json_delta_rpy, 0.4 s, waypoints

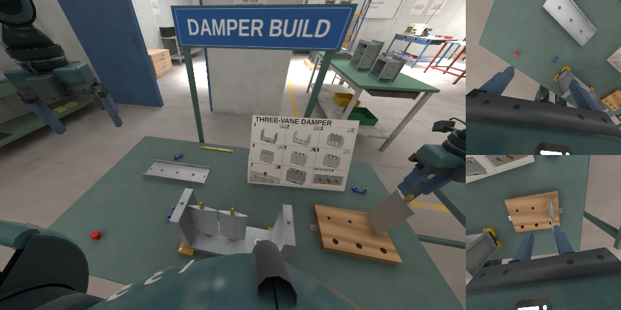R 430 -394 249, 0 1 -100, 8 -100 -1, 40. L 361 407 384, 0 0 -100, 43 -90 0, 110. Base. Head 11 42. Camera 111 15 574, 73 14 -67, 19 -98 0

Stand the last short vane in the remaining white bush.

{"right": {"position": {"x": 7.7, "y": -22.5, "z": -17.8}, "rotation": {"roll": -0.5, "pitch": -0.1, "yaw": -4.5}}, "left": {"position": {"x": 0.0, "y": 0.3, "z": -0.4}}, "base": {"forward": 0.0, "left": 0.2, "turn_left": 0.0}}
